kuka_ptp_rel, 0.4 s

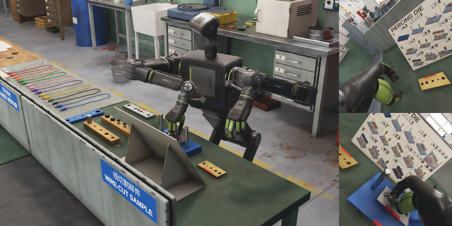R joints 100 5 -101 118 61 -94 117, 376 55 79, 1 0 -100, 100 -5 1, 8, tips 15 35 124, 24 59 126, 7 58 126, -10 43 56, -22 42 51. L joints 95 85 -71 114 82 -79 30, 436 397 209, 0 0 -100, -100 0 0, 33, tips 15 -23 124, 23 -70 126, 6 -70 125, -10 -40 66, -21 -39 59. Torso joints 368. Base. Camera 1695 1117 939, -70 -59 -41, -63 77 -3

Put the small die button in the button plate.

R: PTP_REL {A1 -0.77, A2 0.38, A3 -0.83, A4 0.80, A5 -2.02, A6 0.51, A7 1.29}
R: GRIP(0.0)
L: GRIP(32.6)
